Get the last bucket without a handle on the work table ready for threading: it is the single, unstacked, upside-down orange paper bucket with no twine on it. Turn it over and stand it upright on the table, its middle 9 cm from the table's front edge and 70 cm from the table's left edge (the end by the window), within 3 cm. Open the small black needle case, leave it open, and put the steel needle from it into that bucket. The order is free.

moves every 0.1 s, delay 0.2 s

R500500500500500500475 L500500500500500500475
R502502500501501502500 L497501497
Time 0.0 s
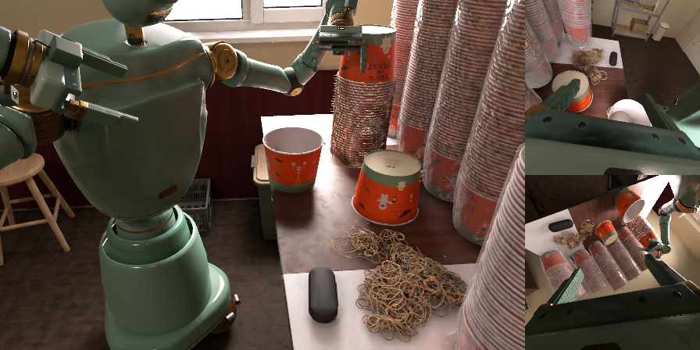C531 R448551395569553549468462587110e368579356 L549571498488555417401500514110e522601568

R506506500502504504500 L493504492500499500500
R512512499503507508500 L488508486500498500500
R518516498504510511500 L483511480500497500500
R521519498506511513500 L480513476500496501500
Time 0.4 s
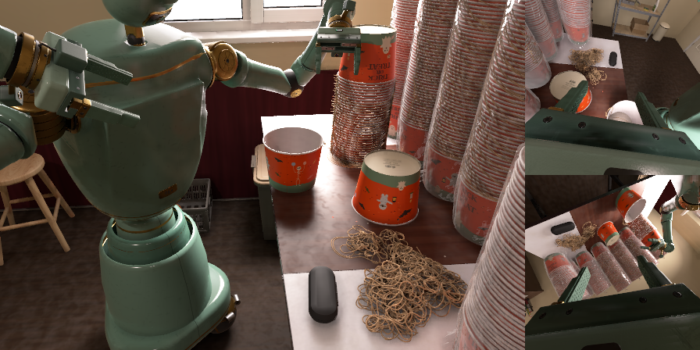C531 R450554395569556547475458587085e369579356 L546573494490555417401500512085e522604566

R521520498506511514500 L480514475499496501500
R521520498506512514500 L480513475499497501500e499519484
R521520498506512514500 L481512474500498500500e501516483
R521520498506512514500 L483512472501498500500
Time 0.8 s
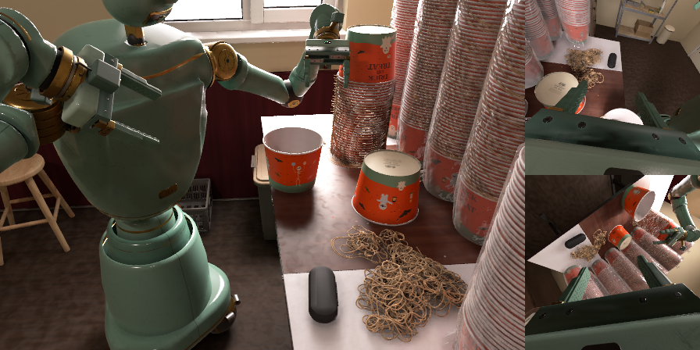C531 R459562394564565541498448585085e377578354 L537579484494555417400499507085e521611561

R520520498505512513500 L485511470501498500500
R520519498505512513500 L488509469501498500500
R520519498506511514500 L491507468502499500500
R520519498506511514500 L494506467502499500500
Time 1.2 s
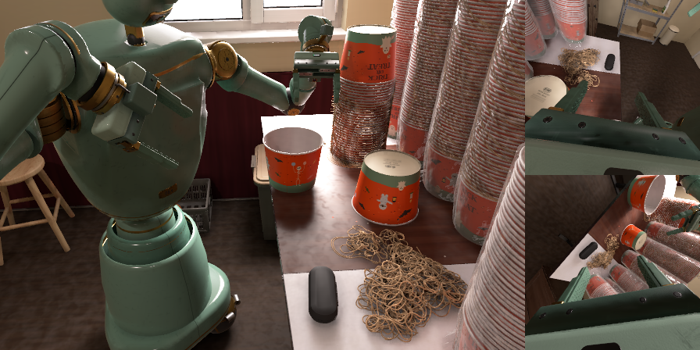C531 R468570392557574537524442578085e386577354 L531584472496556417400499504085e523614554

R519520497505512513500 L496505467502500500500e515495476
R518519496505512513500 L498503466503500500500e516494473
R518518495505512513500 L500502466503500500500e516491471
R518518494506512513500 L501501466503501499500e515490471
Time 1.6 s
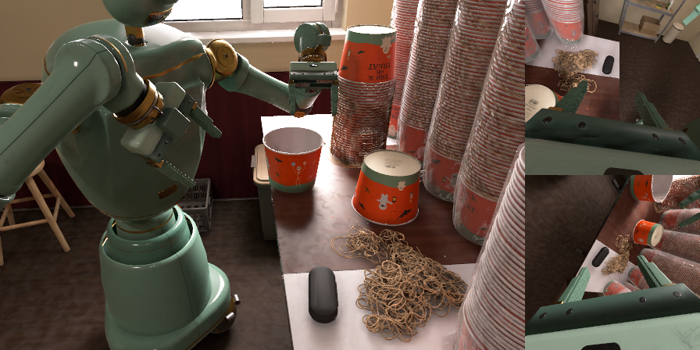C531 R477579391547581535547443567085e395577354 L529586457496560420400498503085e529611545

R518519494506512513500 L502501466503501499500e514490470
R517518493505513513500 L503501466504501500500e512489468
R516518492505513513500 L503501466504501500500
R516517492505512512500 L503500466503501499500
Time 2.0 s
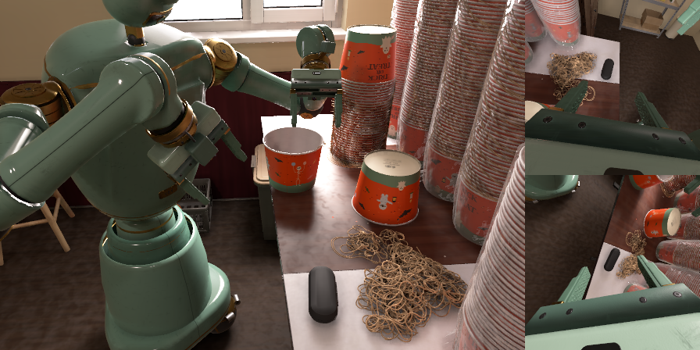C531 R484587388537586535569449552085e403577356 L529587443496564423400499505085e535607532

R516518491505512512500 L503501466503501499500
R516517490505513513500 L503501466504501499500
R515517490505513513500 L503500466504501499500
R515517491505513512500 L503500466503500499500
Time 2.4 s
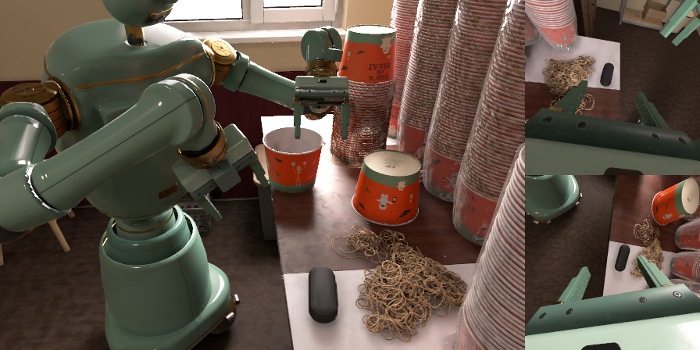C531 R491594384527589537585460534085e411576358 L530588428495568427400499506085e538602518

R516517491505513512500 L503501466503500500500
R516517491505512513500 L503501466504501500500
R516517490505512513500 L504501466504501499500e500482472
R516516491505513512500 L504500466503501499500
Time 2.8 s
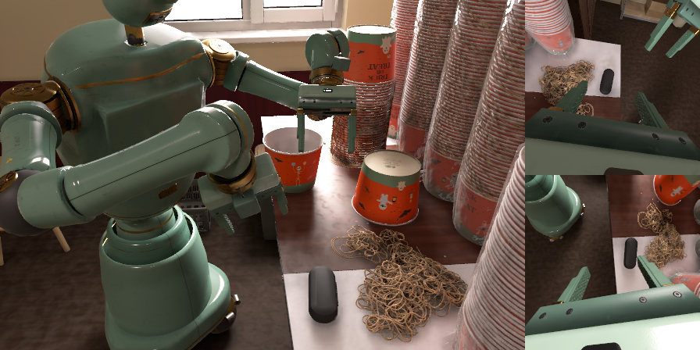C531 R498602379517590540596475514085e420575362 L531588414494572431400499508085e538597505

R516516491505513512500 L504500466503501499500
R513515492504511511500 L503501470503501500500
R510511494503508508500 L502501477503500500500e497485482
R506506497501505505500 L501500487e500487492
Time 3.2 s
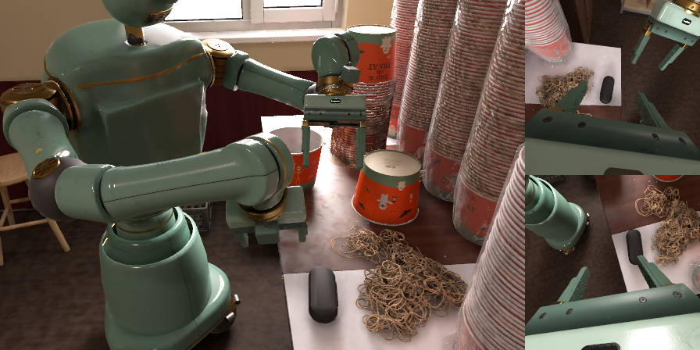C531 R504609375508589546600493496085e431574368 L532589400494576435400500509085e536590493

L501499495
R500500500500501500500
R500499500
hold
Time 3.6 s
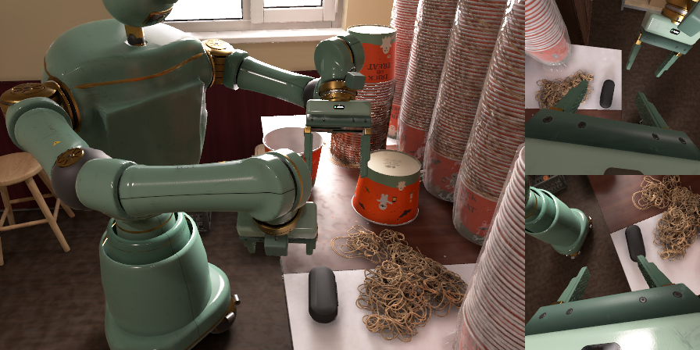C531 R506610374507588547600497491085e434573371 L532589396494577436400500509085e536587491

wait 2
L499499501
R499499501
L499498501
hold
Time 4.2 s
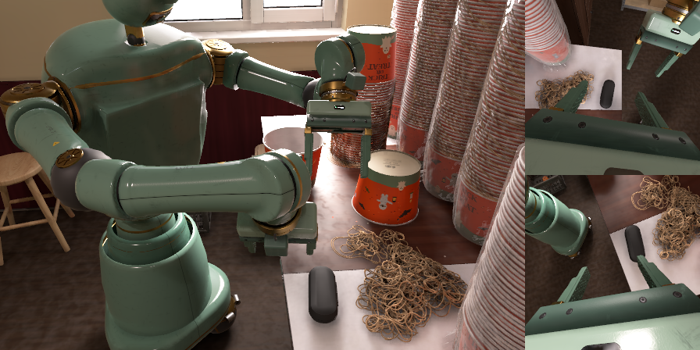C531 R506610374507588547600497491085e434573371 L532589396494577436400500509085e536587491

hold
hold
Le503493504
Le507482511
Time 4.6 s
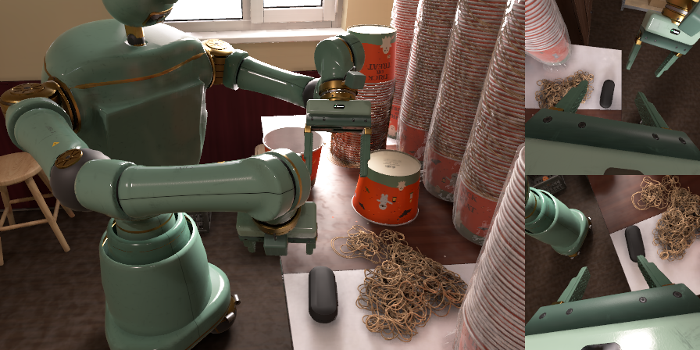C531 R506610374507588547600497491085e434573371 L532589396494577436400500509085e536586491

L500499501500500499500e510473515
R499499501 Le509470516
Le507468515
Le504467512
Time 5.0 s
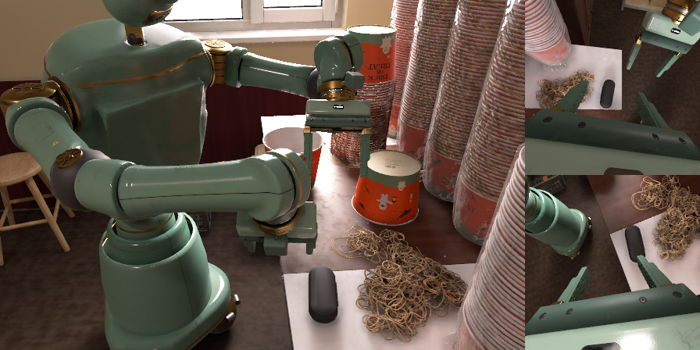C531 R506610375507588547600497491085e434573371 L532589396495577436400501509085e540577496

Le502467511
Le500465509
L500500501e499466509
Le496465506
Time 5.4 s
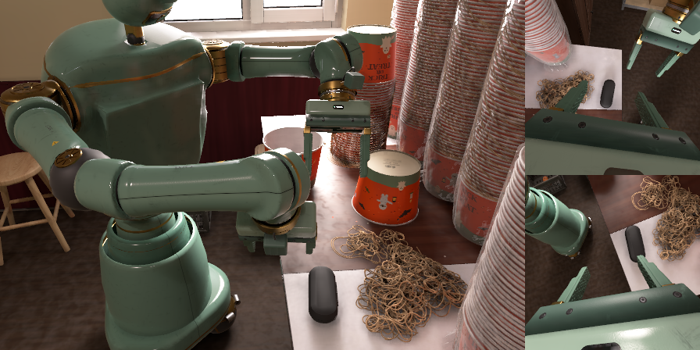C531 R506610375507588547600497491085e434573371 L532589396495577436400500509085e541563501

Le494466505
Le491464504
Le491470501
hold
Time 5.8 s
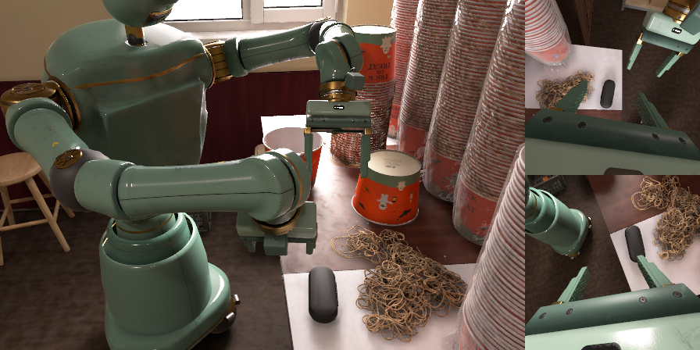C531 R506610375507588547600497491085e434573371 L532589396494577436400500509085e538549503

hold
hold
hold
hold
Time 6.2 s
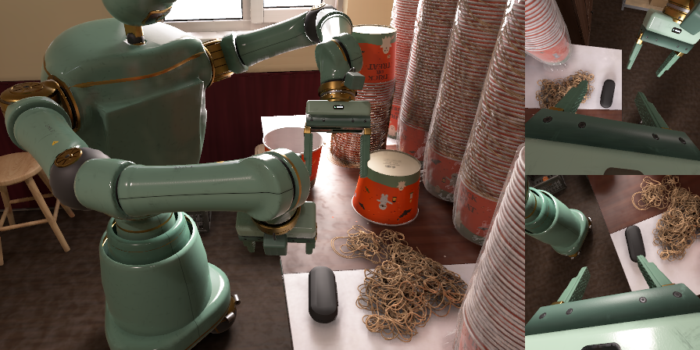C531 R506610375507588547600497491085e434573371 L532589396494577436400500509085e537545504

R500502500e501503498 L500502501e501503499
R500509500e500508495 L501509500e505514499
R501517499500500501500e499514491 L501518499501500501500e509525498
R501523499e498520487 L500524499e511532498
R500528500e498526485 L500529500e513537498
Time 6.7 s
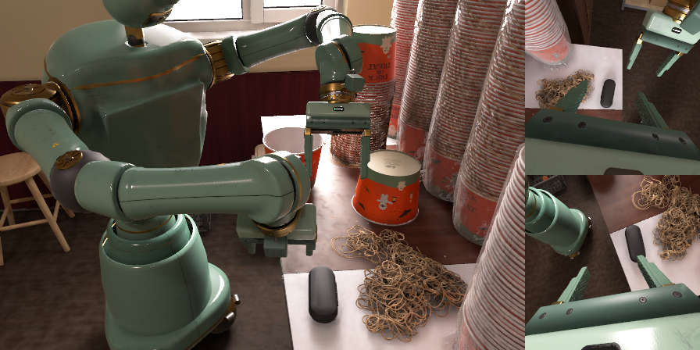C531 R506613375507588547600497491085e434576369 L532591396494577436400500509085e539550503

R500526500e497526486 L500526500e512534499
R500522500e498523487 L500522500e511530499
R499519500e498522487 L499519500e510528498
R499520501e498523487 L500520500e510528499
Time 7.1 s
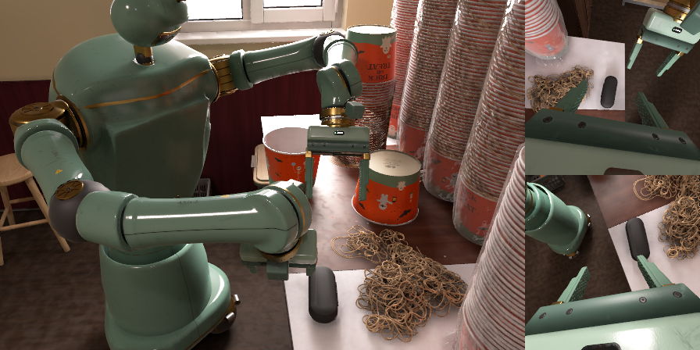C531 R507625374506588547600498491085e433587363 L533603396494577437400499509085e544564502

R500519501e499522488 L499520501e510528499
R500519501e499521488 L499519501e510528498
R499519500e498522488 L499519501e510529498
R498518501e498521488 L499518501e510530498
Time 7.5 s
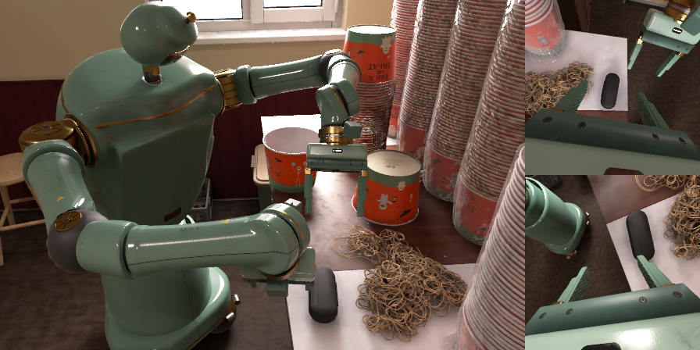C531 R507633374506588547600498491085e432596358 L533612396494577437400499509085e548576502

R499513501e498518488 L498513501e510528498
R499505501500500499500e499511490 L498505502499500499500e508523497
R499499501 Le504513499
L498497501
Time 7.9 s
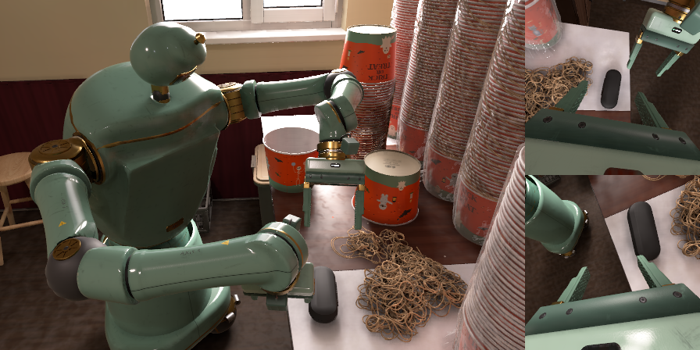C531 R506640374506588547600498491085e431603353 L532619396494577437400499509085e552587501

hold
hold
R500502500
Le499495500
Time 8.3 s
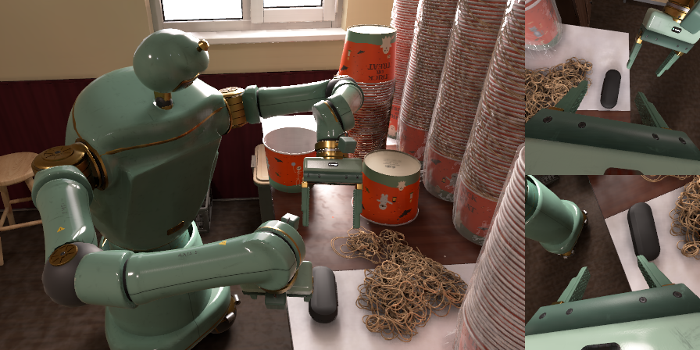C531 R506639375507588546600497491085e431603353 L532618396494577436400500509085e552588500

Le497484502
Le495476504
L500500501e494475504
Le492473502
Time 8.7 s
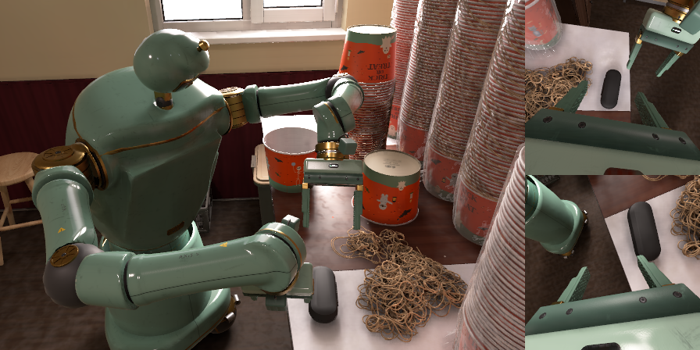C531 R506640375507588547600497491085e431603353 L532618396494577436400500509085e551583501

Le492473502
hold
hold
hold
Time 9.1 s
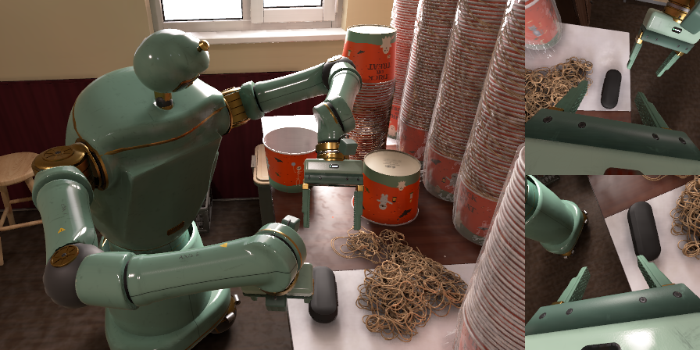C531 R506640375507588547600497491085e431603353 L532618396494577436400500509085e548573502

hold
R509499503 L498508501
R521500507 L497519501e501504498
R535501512 L496532501
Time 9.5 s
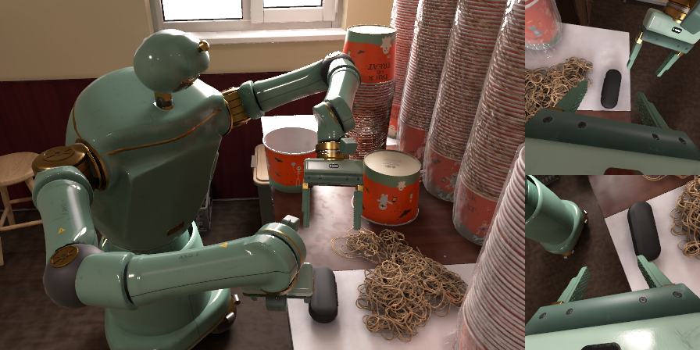C531 R507640375507588547600497491085e432603354 L532619396494577436400500509085e548574502

R542501514 L494537501
R539500513 L495534502
R529500510 L496524502500500501500
R515499505 L497512501
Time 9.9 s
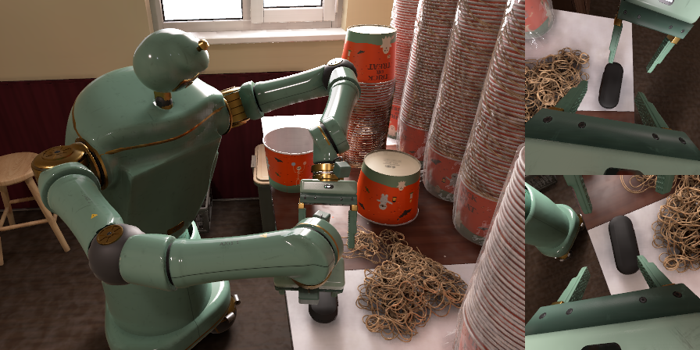C531 R523640379506588547600498491085e449600365 L530634396494577436400500509085e550578501

hold
R501499500
hold
hold
R500507502 L499506497
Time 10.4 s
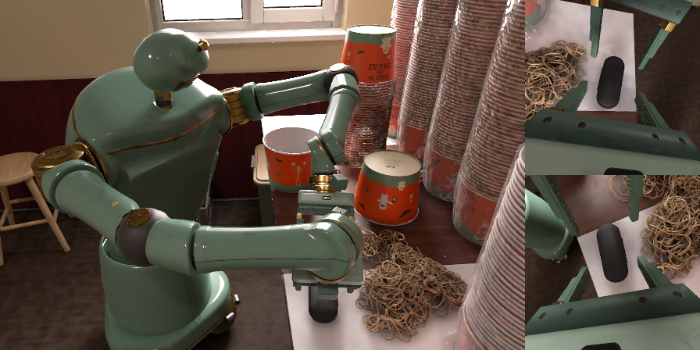C531 R527640380507588547600497491085e453599370 L529637397493577436400499509085e550580500

R500515503 L499513494500500499500
R500521505 L499521491
R500523505 L498524489
R500520505 L498521491
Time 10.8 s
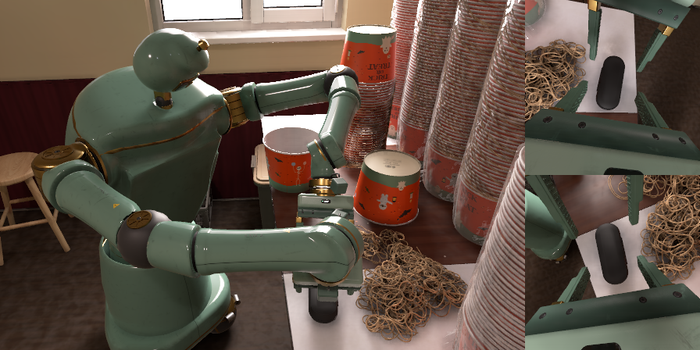C531 R527645381507588547600497490085e453603369 L529641395494577436400500509085e550583497

R500516504499499500500 L499516494
R500511503 L500511497e499503493
R500508502500500500500 L499507498e499501495
L499503499
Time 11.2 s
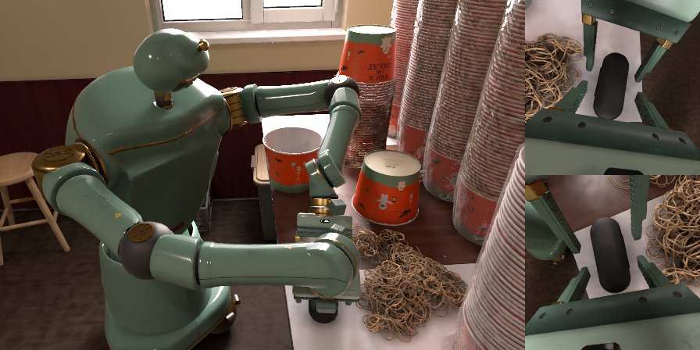C531 R528653383506588546600497491085e453607369 L529649391494577436400500509085e550587493

R499500501
hold
hold
R500500500500500500468 L500500501500500500460
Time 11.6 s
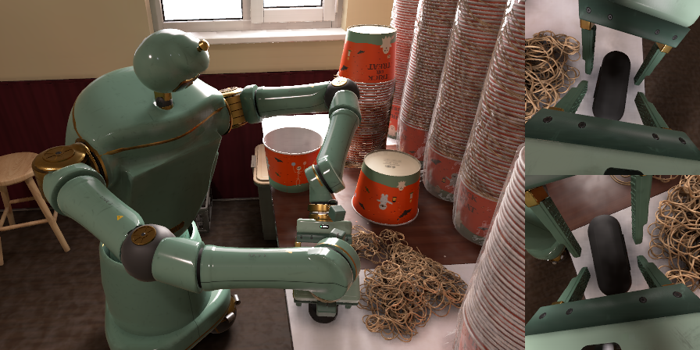C531 R528654383507588546600497491085e453608369 L529651391494577436400500509085e550587492

L500499501500500500460
L499499500500500500460
L498499500500500500490
L499499500500500500490
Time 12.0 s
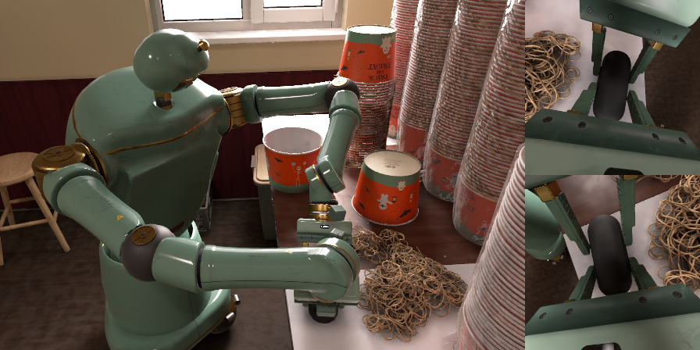C531 R528654383506588547600498491055e453608370 L529651391494577436400500509054e550587493

R500499501500500500497 L499499500500500500490
hold
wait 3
L499498500500501503500
L499497500500501508500
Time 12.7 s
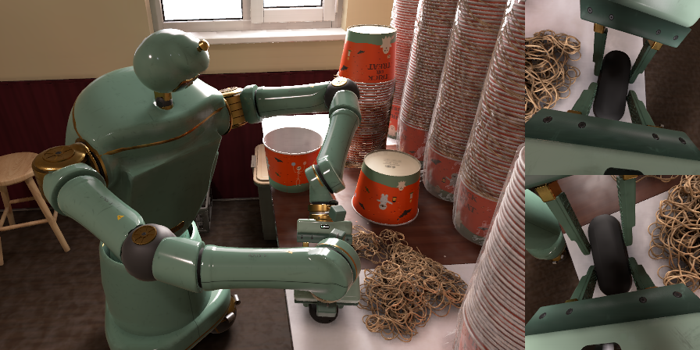C531 R528654383506588547600498491055e453608370 L529651391494577436400500509054e550587492

L500496500501500513500
L500495500501500517500
L500495500501500518500
L500495500501500519500
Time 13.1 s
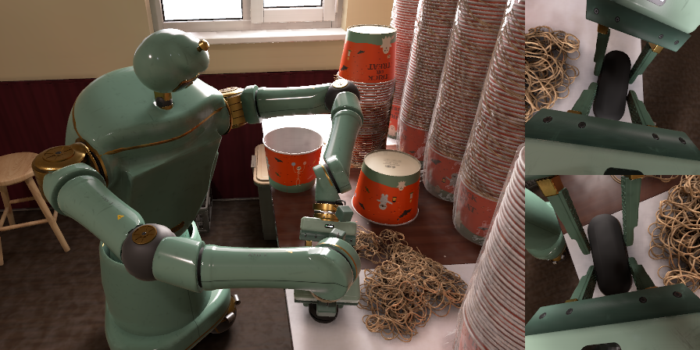C531 R528654383506588547600498491055e453608370 L530650391484577438401487509054e551591494

L500494500501499519500
L501494499501499518500
R500499500500501500505 L501495499501499515500
L501496499500500511500
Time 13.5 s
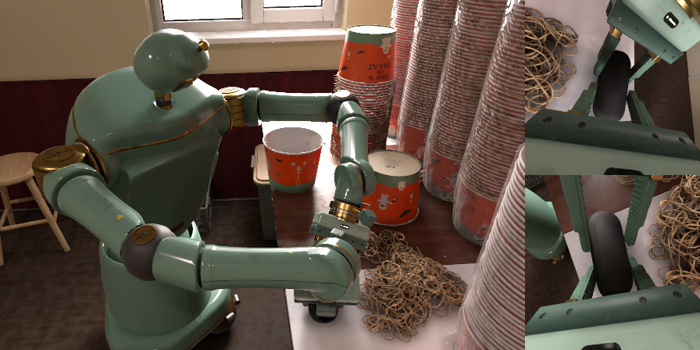C531 R528654383506588547600498492057e453607370 L530648391464571439408461509054e552599496

L500498500500500506500
hold
L499499500500499501500
hold
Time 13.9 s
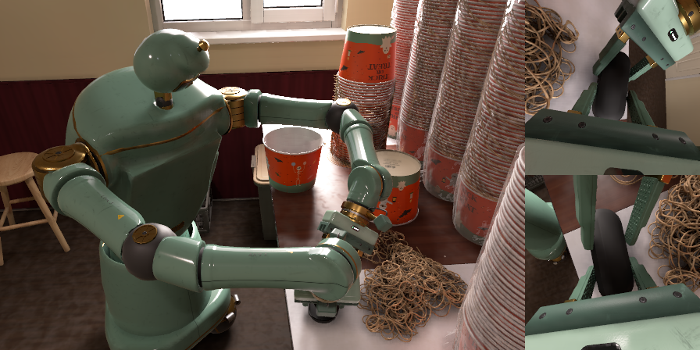C531 R528654383506588547600498491058e453607370 L531647391455566440414449508054e552602495

R500499501499500499500
hold
hold
hold
R500500501500500499540
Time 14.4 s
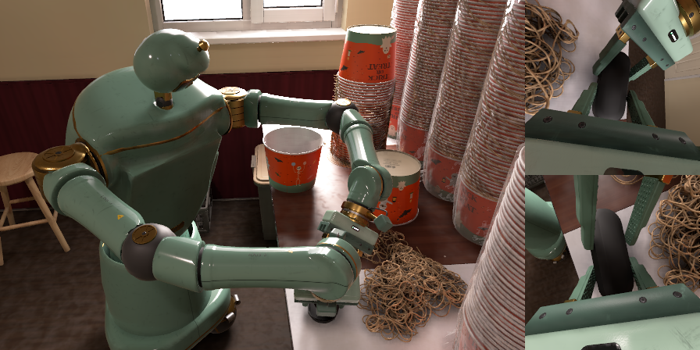C531 R528654383506588546600498491058e453607370 L531647391455566440414449508054e552603495

R500499501500500499540
R500499500500500500540
R499499500
hold
hold
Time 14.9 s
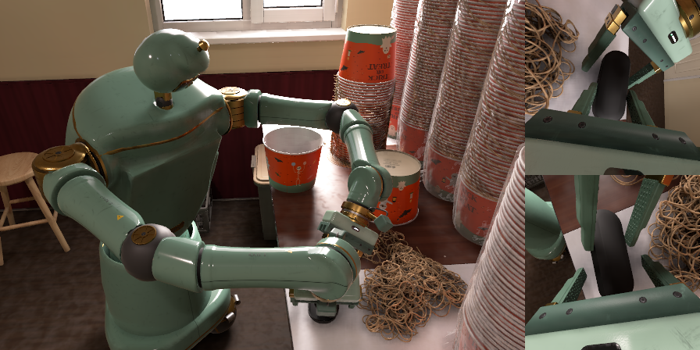C531 R528654383506588546600498491109e453607370 L531647390455566440415449508054e552603495

R500498499500502499500
R500496498501505498500
R500494495503510497500
R501491492505514495500
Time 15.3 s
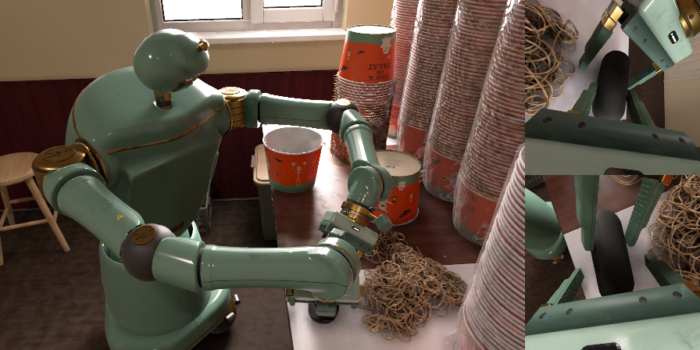C531 R528654383508588546599497489109e451608368 L531647391455566440415449508054e552603495

R501490490505516494500
R501489490505517494500
R501491491506517494500
R500494493506517494500
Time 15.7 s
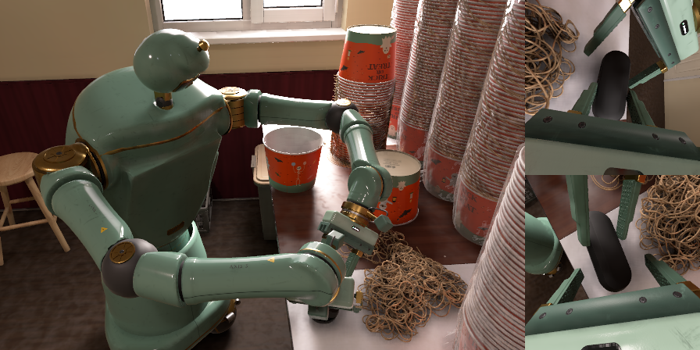C531 R528651380523584548595491469109e443612361 L531647391455566440415449508054e552603495

R499496495506516495500
R498497495505516494500
R498497495505517494500
R498498495506517494500
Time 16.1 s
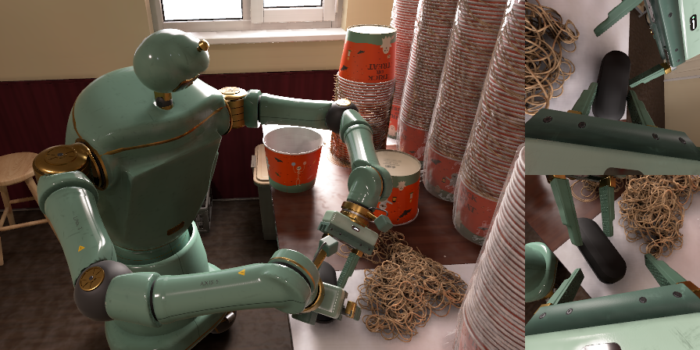C531 R528648377541578547584488447109e433619356 L531647391455566440415449508054e552603495

R502498496505514495500
R507498497503509497500
R511498499
R510499500
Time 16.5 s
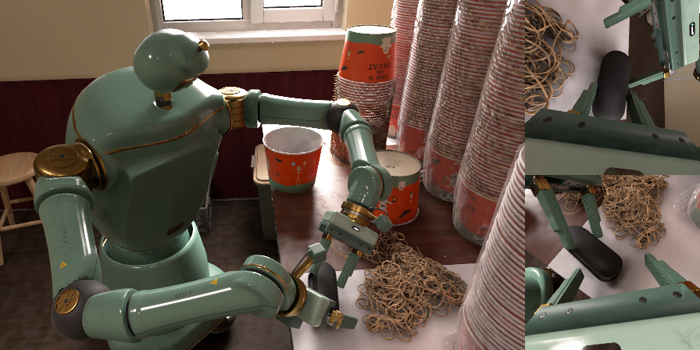C531 R529648375557571541569486429109e427625355 L531647390455566440415449508054e552603495

R506499500
hold
hold
R500499501
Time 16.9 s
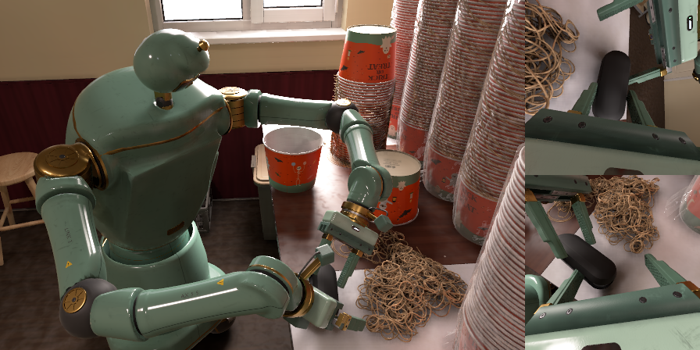C531 R532648374558571541568486428109e430624356 L531647391455566440415449508054e552603495

hold
L499499501500500500540
L499499501500500500540
L499499501500500500540
L500499500500500500512
hold
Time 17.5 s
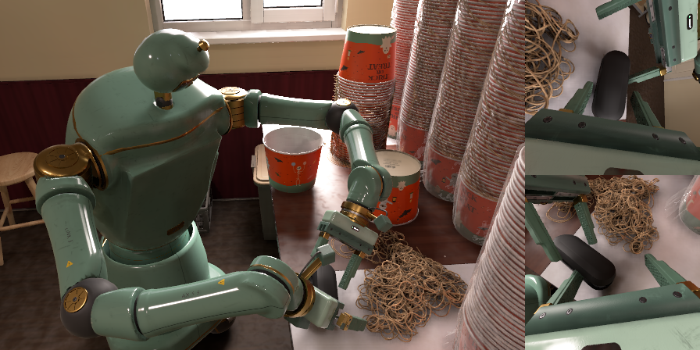C531 R532648374558571541568486428109e430624356 L531647391455566440415449508094e552603495

hold
L499499501500500498500
L500498501499500494500
L500497501499500490500
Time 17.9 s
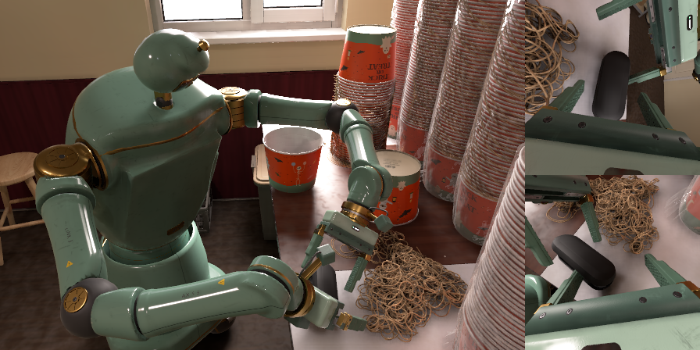C531 R532648374558571541568486428109e430624356 L531647391455566440415449508096e552602495

L501496501499500486500
L501496501499500483500
L502497501499500482500
L502499501499500482500e497476498
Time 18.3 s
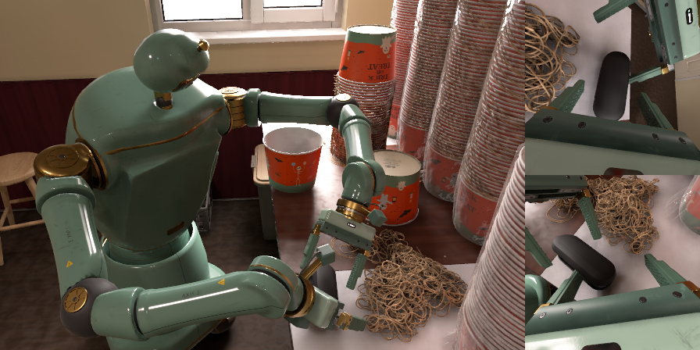C531 R532648374558571541568486428109e430624356 L531646391466571439407463508096e552596496

L503500501499500483500
L504500501499500483500
L504500501499500482500
L504501501499500483500
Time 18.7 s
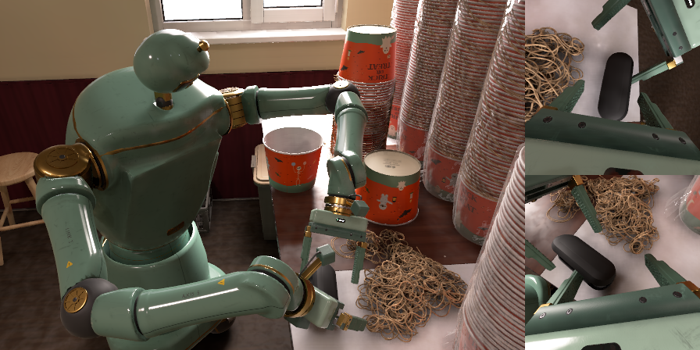C531 R532648374558571541568486428109e430624356 L533646391485576437401488509096e551587495

L505503500499500486500
R501498500 L506504500499500490500
R504494500 L505506500
R508489500 L503504501
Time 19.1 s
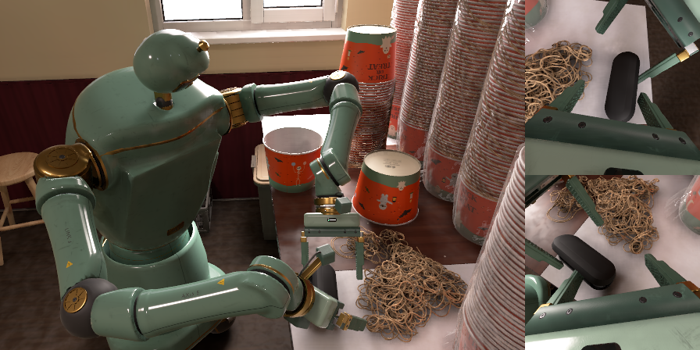C531 R532648374558571541568486428109e430624356 L535647391502577436401510510096e549582493

R512487500 L501502501
R515487499500501500500
R518489500
R520492500
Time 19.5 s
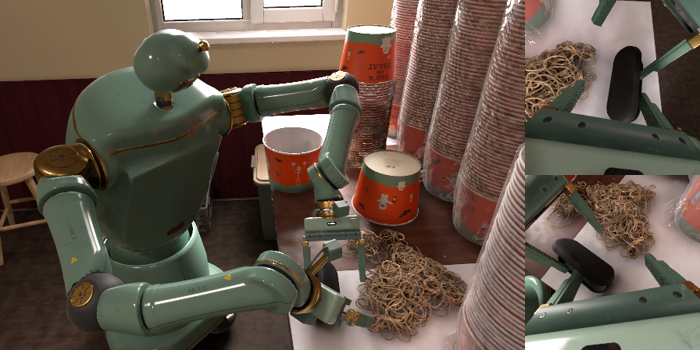C531 R536644374558571541568486428109e435620358 L536649391503576436401512509096e549583493

R521497499
R518500499
R514502499
R509501500
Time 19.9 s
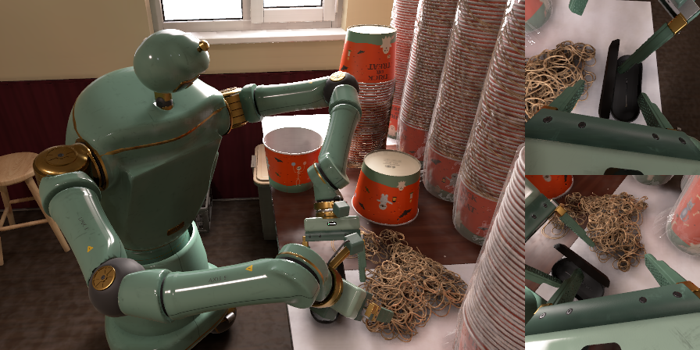C531 R545641373558571541567486427109e444617363 L536649391503576436401512509096e549583493

hold
R501500500
hold
hold
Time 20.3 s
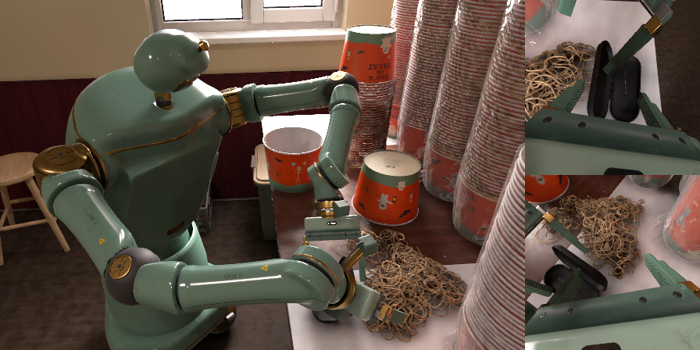C531 R548642373558571541567486427110e446616365 L536649391503576435401512509095e549583493

R494497500 L499496503e499494502
R487492500 L499490506
R482477501 L500482508
R479464502 L500478511
